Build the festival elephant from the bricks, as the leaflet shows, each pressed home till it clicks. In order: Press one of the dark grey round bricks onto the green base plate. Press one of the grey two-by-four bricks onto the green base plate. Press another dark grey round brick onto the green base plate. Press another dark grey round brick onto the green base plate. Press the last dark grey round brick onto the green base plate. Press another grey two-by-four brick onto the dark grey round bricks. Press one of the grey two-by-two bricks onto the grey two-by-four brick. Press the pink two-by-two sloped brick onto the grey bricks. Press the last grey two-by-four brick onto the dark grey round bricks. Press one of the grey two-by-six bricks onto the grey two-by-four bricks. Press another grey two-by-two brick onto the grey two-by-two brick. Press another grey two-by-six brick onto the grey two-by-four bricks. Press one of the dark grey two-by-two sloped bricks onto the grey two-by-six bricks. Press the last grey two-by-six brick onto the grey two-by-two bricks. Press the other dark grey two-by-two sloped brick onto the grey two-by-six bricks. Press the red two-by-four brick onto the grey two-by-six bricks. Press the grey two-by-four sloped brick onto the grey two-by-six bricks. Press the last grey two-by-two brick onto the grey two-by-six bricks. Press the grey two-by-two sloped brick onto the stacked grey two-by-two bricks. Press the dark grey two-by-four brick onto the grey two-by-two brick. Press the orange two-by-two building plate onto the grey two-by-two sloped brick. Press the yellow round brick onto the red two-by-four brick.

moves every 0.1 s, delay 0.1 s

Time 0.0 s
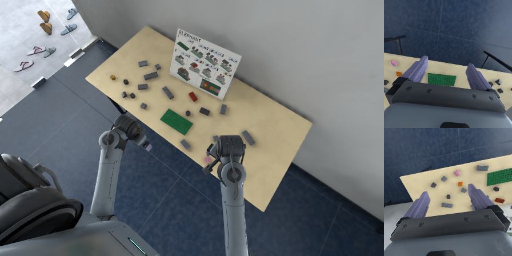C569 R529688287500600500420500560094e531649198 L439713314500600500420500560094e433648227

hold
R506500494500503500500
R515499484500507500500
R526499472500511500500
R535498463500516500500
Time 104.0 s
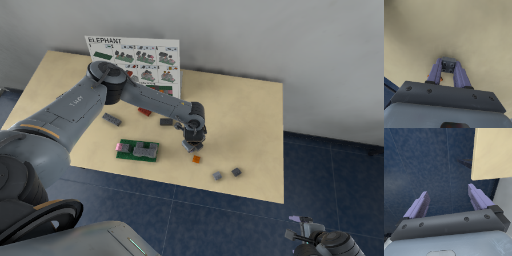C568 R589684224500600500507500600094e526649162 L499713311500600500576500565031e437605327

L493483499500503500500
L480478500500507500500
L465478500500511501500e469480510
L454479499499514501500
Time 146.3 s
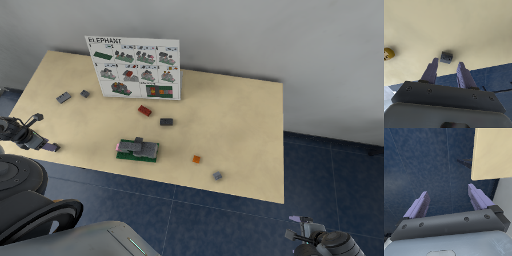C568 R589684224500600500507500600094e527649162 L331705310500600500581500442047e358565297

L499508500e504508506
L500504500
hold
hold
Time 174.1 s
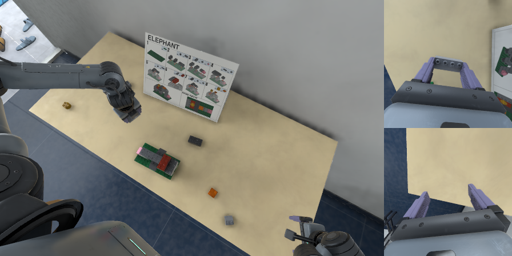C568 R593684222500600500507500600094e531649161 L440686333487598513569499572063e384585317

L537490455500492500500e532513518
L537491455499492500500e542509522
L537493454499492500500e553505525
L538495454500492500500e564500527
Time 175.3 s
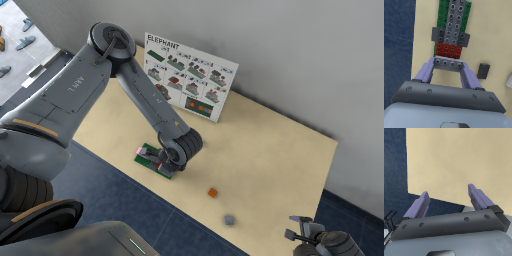C568 R593684222500600500507500600094e531649161 L480685283484598509545499589063e457582331

L500508500
L500505500
hold
L500501500
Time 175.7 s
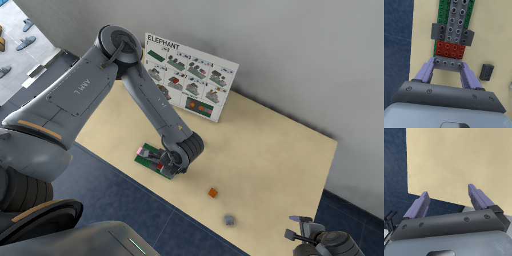C568 R593684222500600500507500600094e531649161 L480688283484598509545500589063e457583331

hold
hold
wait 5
L499501500500499500500
L498502501
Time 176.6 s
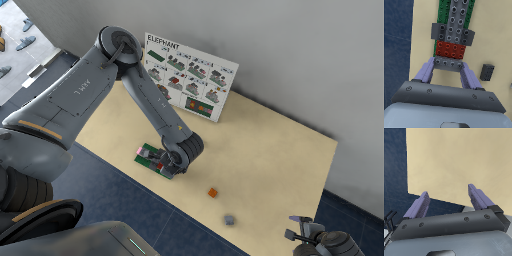C568 R593684222500600500507500600094e531649161 L480688283484598508545500589063e457584331

L498502501
L499502500
L500503500
L500503500
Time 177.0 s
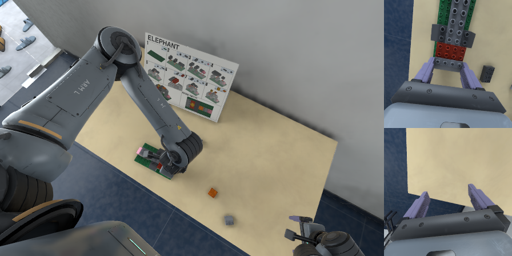C568 R593684222500600500507500600094e531649161 L479690283484598508544500590063e457584331

L500503500
L500503500
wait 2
L500505500
L500507500
L500509500
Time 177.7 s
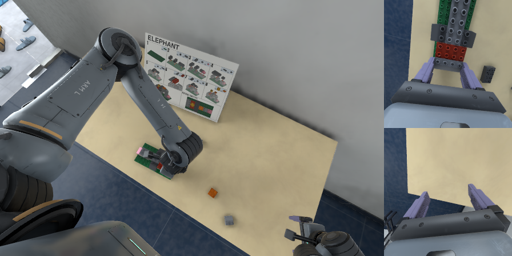C568 R593684222500600500507500600094e530649161 L479690283484598508545500589063e457585331

L499510500
hold
hold
L499508500
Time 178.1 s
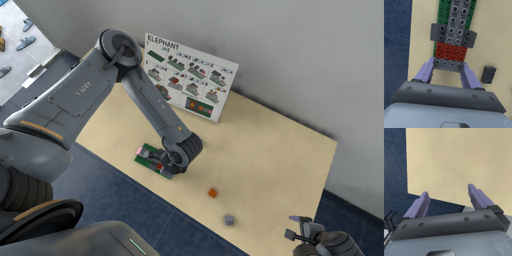C568 R593684222500600500507500600094e530649161 L479691283484598508545500589063e457585331

L499509500
hold
hold
L500504500
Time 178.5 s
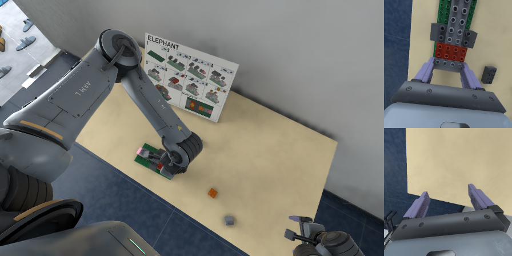C568 R593684222500600500507500600094e530649161 L479691283484598508545500589063e456586331

L500501500500500500510
L500500500500500500508
hold
hold
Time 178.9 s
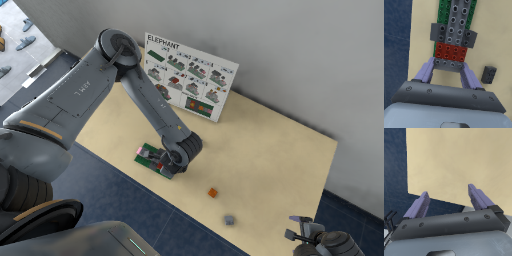C568 R593684222500600500507500600094e531649161 L479691283484598508545500589063e456585331

hold
hold
L500498500
L500489500
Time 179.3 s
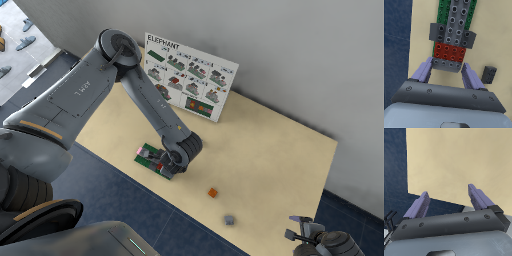C568 R593684222500600500507500600094e531649161 L479690283484598508545500589071e456585331

L500481502
L495482508500501499500
L490486517500503499500
L481493531499504499500e459482509
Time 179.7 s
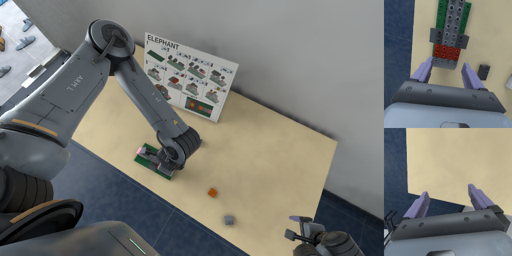C568 R593684222500600500507500600094e530649161 L477683287485599508547500588071e450579333

L475498543499505498500e440481509
L472500548499505498500
L471501548499505498476e429494495
L472502548499505498500e432498489
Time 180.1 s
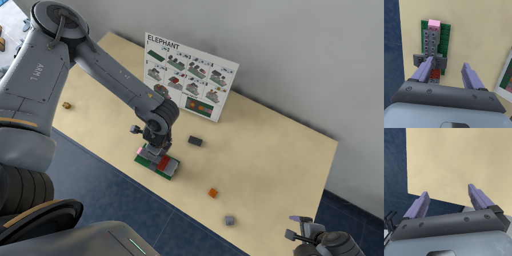C568 R593684222500600501507499600094e531649161 L466682307488599507553500585071e422573335

L471503548499506498500e439500484
L471505549499506498500e448501482
L471507549499505498500
L472508549499505498500
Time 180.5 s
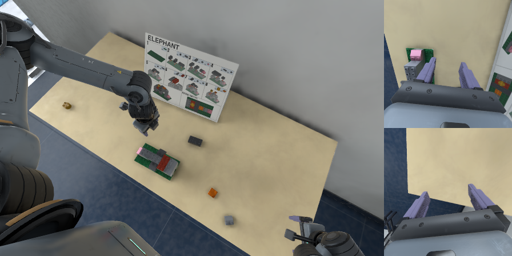C568 R593684222500600500507500600094e530649161 L451686332492600506560500580047e398573328

L473509548499506499500
L472508548499506499500
L472508548499506498500
L472508549499506498500
